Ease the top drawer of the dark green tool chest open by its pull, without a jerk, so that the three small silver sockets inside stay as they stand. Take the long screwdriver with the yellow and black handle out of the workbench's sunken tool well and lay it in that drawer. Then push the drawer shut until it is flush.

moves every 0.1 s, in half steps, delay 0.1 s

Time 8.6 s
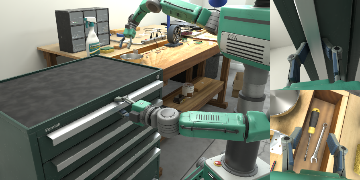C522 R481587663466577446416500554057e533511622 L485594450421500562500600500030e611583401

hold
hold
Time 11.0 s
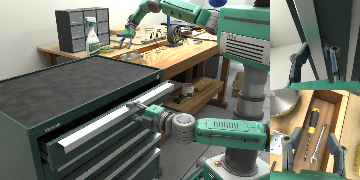C522 R481587663466577446416501554057e533510622 L497594440421499562499600501019e624587391

L569494445e557486455
L569494445498500498500e557484459
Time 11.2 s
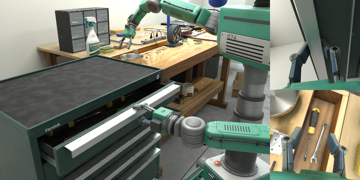C522 R481587664466577446416501554057e533510622 L504594435421499562499600501019e630587387

L567494445
L569494445
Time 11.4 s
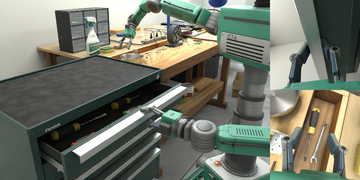C522 R481587663466577446416501554057e533510622 L510594430421498562499600501019e637587383

L569494445
L569494445
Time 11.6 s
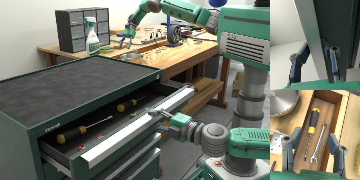C522 R481587664466577446416501554057e533511622 L517594425421498562499600501019e644586380

L567494445
L567494447
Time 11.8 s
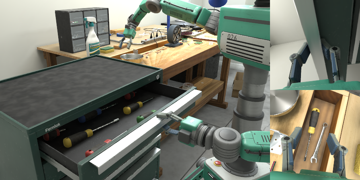C522 R481587664466577446416501554057e533511622 L522594421421498562499600501019e650585377

L563494449
L555494455
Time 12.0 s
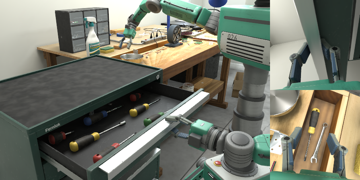C522 R481587664466577446416501554057e533511622 L530594415421498561498600501019e657584375

L545494463e536484487
L534494473e524484490
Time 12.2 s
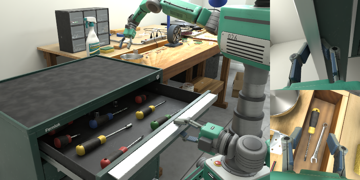C522 R481587663466577446416500554057e533511622 L535594410421498562498600501019e662582373

L522494482e512480488
L512494490
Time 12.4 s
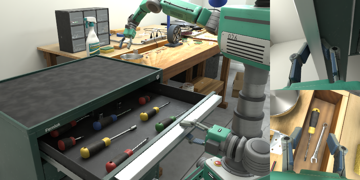C522 R481587663466577446416500554057e533511622 L539594407421498562498600502019e666582373

hold
hold
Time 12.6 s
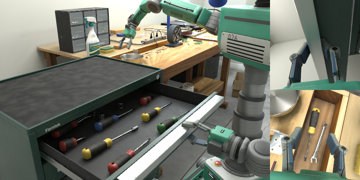C522 R481587663466577446416501554057e533511622 L540594407421498562498600502019e666581372

hold
R498508492498500496497
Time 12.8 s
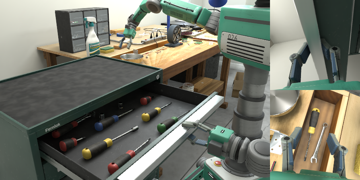C522 R481587663466577446416500554057e533511622 L540594407421498562498600502019e666581372

R492524484494502490500
R484544474488502482500
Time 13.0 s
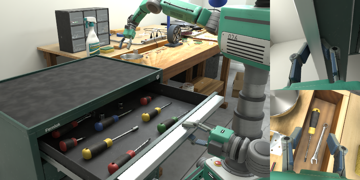C522 R481589662467577445416503554057e533512622 L540594407421498562498600502019e666581372

R479560466484504476500
R479568466484504476485
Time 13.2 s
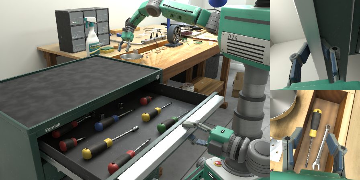C522 R478594660473576441417512554054e532516623 L540594407421498562498600502019e666581372

R483566470488502480500
R490556480492502490500
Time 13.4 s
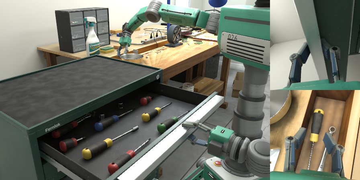C522 R476600657477575438418520554041e531525625 L540594407421498562498600502019e667581372

R496546486
R500534492502502502500
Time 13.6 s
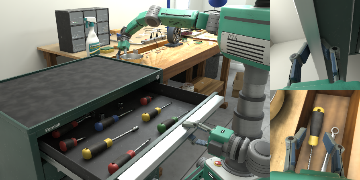C522 R475608655480574435420526554040e531532626 L540594407421498562498600502019e667581372

R500524494504500506500
R500512496506500508500
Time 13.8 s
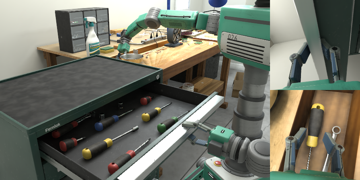C522 R474611654480574436420525554040e531534626 L540594407421498562498600502019e667581372

R502504500506500508500
R500498500506500508500
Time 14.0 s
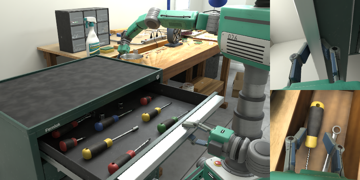C522 R474613654478575438419521555040e531535626 L540594407421498562498600502019e667581372

R502498500506500508500
R500500500506500510500
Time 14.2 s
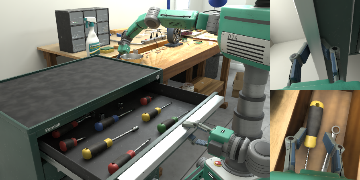C522 R474614654476575439419519555040e530534625 L540594407421498562498600502019e667581372

R500502500506500510500
R500504502504500508500
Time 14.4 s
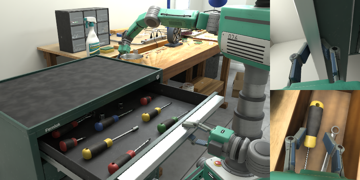C522 R474613654473576440418514555040e530532624 L540594407421498562498600502019e666581372

R500506502504500506500
hold
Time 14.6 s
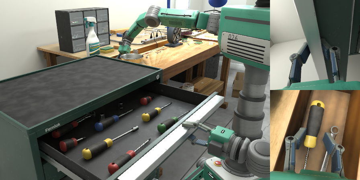C522 R474614654471576441418512555040e530532623 L540594406421498562498600502019e666581372

hold
hold
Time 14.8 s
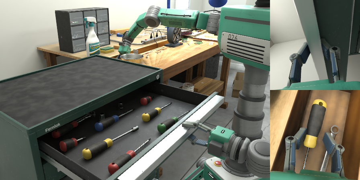C522 R473615654471576442417511555040e530532623 L540594406421498562498600502019e666581372

R502496498502500500460
hold
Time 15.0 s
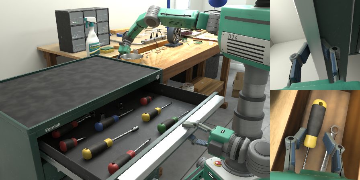C522 R473615654471576442418511556040e530532623 L540594406421498562498600502019e666581372

R502496500500500502500
hold
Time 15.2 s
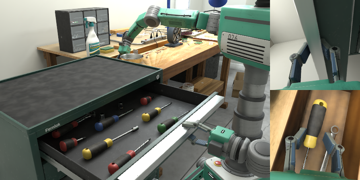C522 R473615654471577443418510556039e529532623 L540594406421498562498600502019e666581372

hold
hold
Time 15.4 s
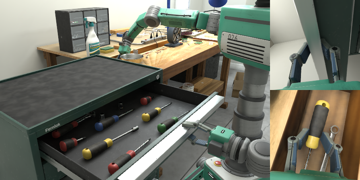C522 R473615654470576442418510556029e530532623 L540594406421498562498600502019e666581372

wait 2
R502478498
R502456498
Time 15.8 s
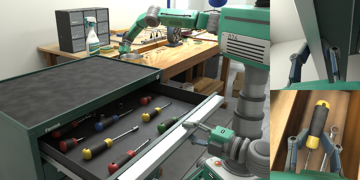C522 R473615654470576442418510556028e530532623 L540594406421498562498600502019e666581372

R502426498
R504404498
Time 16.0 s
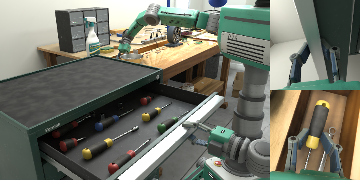C522 R473611654470576442418510556028e529529622 L540594406421498562498600502019e667581372

R500392492500502500500
R492394482498506500500
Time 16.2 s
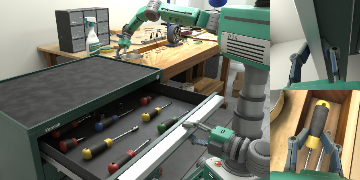C522 R473600654470576443418510556028e530523621 L540594406421498562498600502019e667581372

R477404462496514502500
R463418443492522506500
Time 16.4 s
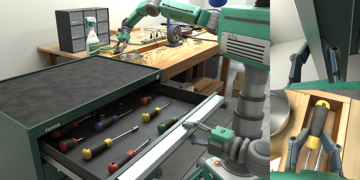C522 R472589652468576443419510558028e530515618 L540594406421498562498600502019e667581372

R451438425490530508500
R444454415490534508500
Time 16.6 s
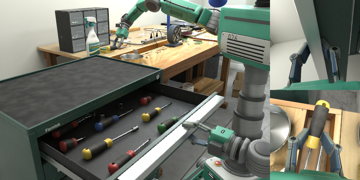C522 R468583648463574444423510563028e530509612 L540594406421497562498600502019e667581372

R440464409490536508500
R438466407490538510500
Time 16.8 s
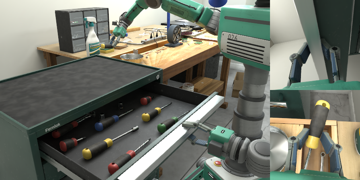C522 R461578637452570447433510574028e530503605 L540594406421498562498600502019e667581372

R438468407490538510500
R440468409490538510500
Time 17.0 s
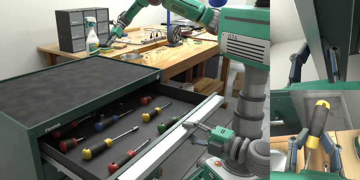C522 R454575627443566452444511582028e530499596 L540594406421497562498600502019e667581372

R440468409490538508500
R440468409488538508500
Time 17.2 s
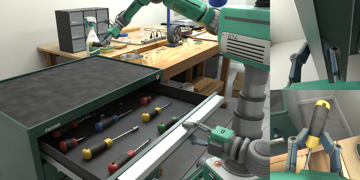C522 R447573618435563458455512588028e531496588 L540594406421498562498600502019e667581372

R440466407488538510500e513486424
R442466407490538510500e515490424
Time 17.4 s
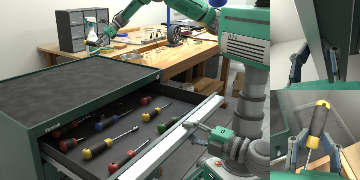C522 R441570609428559465467515593028e532494579 L540594406421498562498600502019e667581372

R448466405488536506500
R456466399486534504500
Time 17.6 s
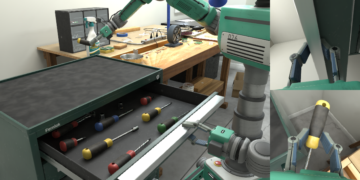C522 R436567602423556471476517596028e534492572 L540594406421498562498600502019e667581372

R466466397486530502500
R474466392486528500500
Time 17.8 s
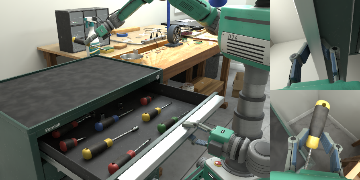C522 R430564589418554479491523597028e536491564 L540594406421498562498600502019e667581372

R484464392484524498500
R494466390482520496500
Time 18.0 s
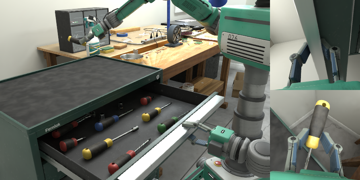C522 R427562580417553483498527596028e539491556 L540594406421498562498600502019e667581372

R504466390480516494500
R514468390480512492500e528472487
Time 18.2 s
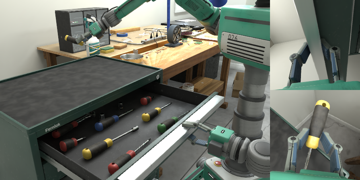C522 R426558566416553487507534594028e543489550 L540594406421498562498600502019e667581372

R526468392478506490500
R536470393478502488500
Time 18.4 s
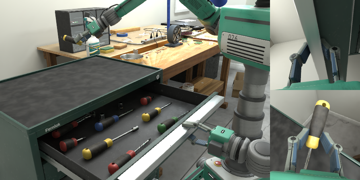C522 R427555554417555486512541591028e546486548 L540594406421498562498600502019e667581372

R546474397478498486500
R554476399476496486500
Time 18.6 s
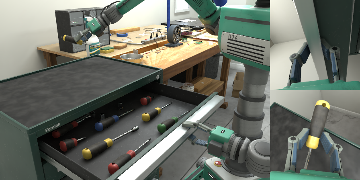C522 R431552543420557482514547587028e549482549 L540594406421498562498600502019e666581372

R562478405476492486500
R570482407478488484500
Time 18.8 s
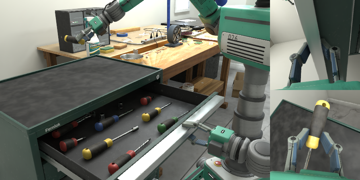C522 R436550533423559476516554583028e553478549 L540594406421498562498600502019e667581372

R574484409478484484500e530476493
R578488413478482484500e528476499
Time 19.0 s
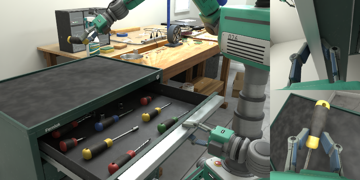C522 R444548523427561468515559579028e557475548 L540594406421498562498600502019e666581372

R582488416478482486500e526478502
R585490418480480486500e526482502
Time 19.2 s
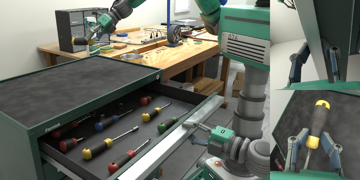C522 R449547516431561462514563576028e561471548 L540594406421498562498600502019e666581372

R589490420480476486500
R589492424480474486500
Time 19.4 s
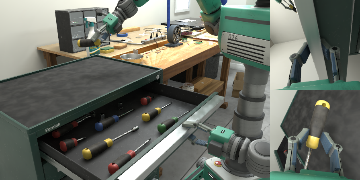C522 R460546505438561451511569571028e564469548 L540594406421498562498600502019e666581372

R591494426482474486500
R591496428482474488500
